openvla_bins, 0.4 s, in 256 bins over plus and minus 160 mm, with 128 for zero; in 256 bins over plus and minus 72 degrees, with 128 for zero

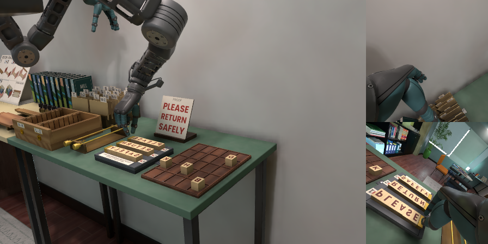R -188 33 1149, 6 95 30, -62 27 -74, 0, tips 15 36 124, 16 58 126, 7 44 72, -10 40 66. L -319 -385 1326, 6 95 31, -63 27 -73, 96, tips 15 12 123, 21 -106 124, 4 -106 125, -13 -107 122. Camera 1235, -6 -95 -31

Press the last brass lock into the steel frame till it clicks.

128 123 125 128 128 128 83 128 111 128 127 145 128 128 128 128 128 128 128 128 128 128 128 128 128 255 128 128 128 128 128 128 128 128 128 128 128 128
